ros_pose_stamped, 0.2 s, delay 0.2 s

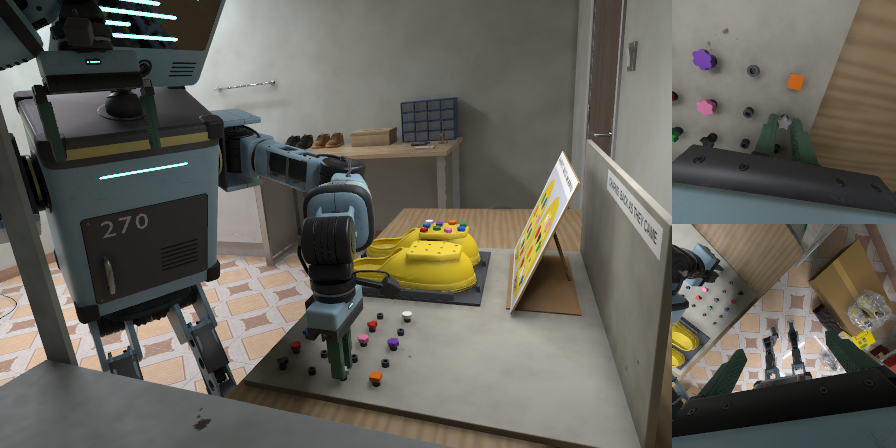R 419 -107 407, 0 0 -100, 0 -100 0, 110. L 603 112 36, 0 -1 -100, 48 -88 1, 20. Base. Camera 1091 -239 440, -77 58 -28, 62 78 -10
right_pose: {position: {x: 0.4187, y: -0.1067, z: 0.4073}, orientation: {x: -1.000, y: 0.000, z: -0.001, w: 0.000}}
right_gripper: {position: 0.1100}
left_pose: {position: {x: 0.6026, y: 0.1124, z: 0.0358}, orientation: {x: 0.968, y: 0.249, z: 0.001, w: 0.007}}
left_gripper: {position: 0.0197}
base: {forward: 0.0000, left: 0.0000, turn_left: 0.000}

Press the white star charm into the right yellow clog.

right_pose: {position: {x: 0.4187, y: -0.1067, z: 0.4075}, orientation: {x: -1.000, y: 0.000, z: -0.001, w: 0.000}}
left_pose: {position: {x: 0.6024, y: 0.1128, z: 0.0418}, orientation: {x: 0.968, y: 0.249, z: 0.001, w: 0.007}}
left_gripper: {position: 0.0000}
